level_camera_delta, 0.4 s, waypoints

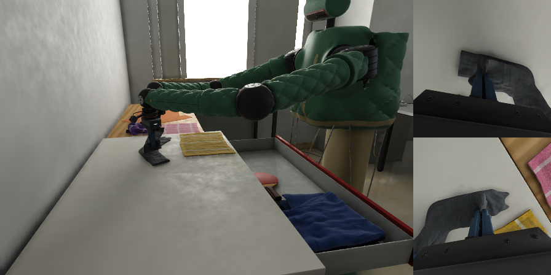R -277 380 1333, 0 100 0, 33 0 94, 3. L -256 384 1075, -1 100 1, -55 -1 83, 4. Base. Camera 1285, -1 32 95, 100 2 0

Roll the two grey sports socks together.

R500498500500500500498 L500498501500500500497 B500500500
